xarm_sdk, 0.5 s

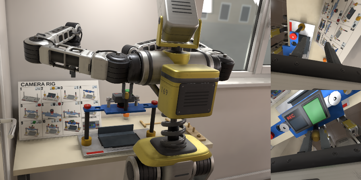R 286 90 278, 0 0 -100, -26 -97 0, 20. L 435 322 352, 0 0 -100, 100 -1 0, 50. Base. Camera -772 477 668, 88 -36 -30, -35 -93 8
right.set_servo_cartesian([286.5, 90.0, 278.2, 179.9, -0.1, -15.0])
right.set_gripper_position(158)
left.set_servo_cartesian([435.3, 322.1, 352.0, -179.9, -0.1, 89.2])
left.set_gripper_position(385)
base.move(0.0, 0.0, 0.0)

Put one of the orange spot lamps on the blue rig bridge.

right.set_servo_cartesian([287.4, 89.6, 277.2, 179.9, -0.2, -15.0])
right.set_gripper_position(258)
left.set_servo_cartesian([435.5, 322.0, 351.9, -179.8, -0.1, 89.2])
